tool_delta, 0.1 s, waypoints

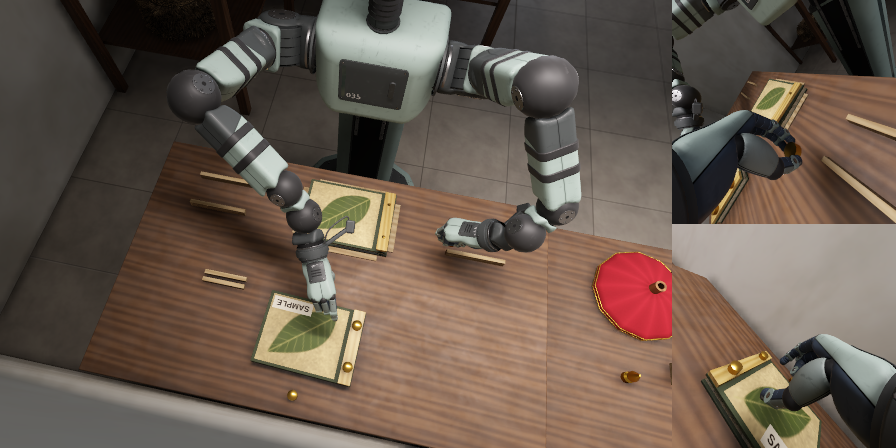R 16 918 221, 23 91 -34, 8 -37 -93, 26, tips 12 13 104, 13 67 105, 5 37 62, -8 34 56. L 283 927 372, 0 100 0, 89 0 -45, 14, tips 12 -26 104, 19 -53 105, 5 -52 105, -8 -36 47. Base. Camera 1020, 2 91 40, 100 -2 0

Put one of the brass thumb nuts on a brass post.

R463544510497511532501t500501500i500500500m500500500r500500500 L499500500500500500486t501486496i499508498m500506498r500500500 B500500500
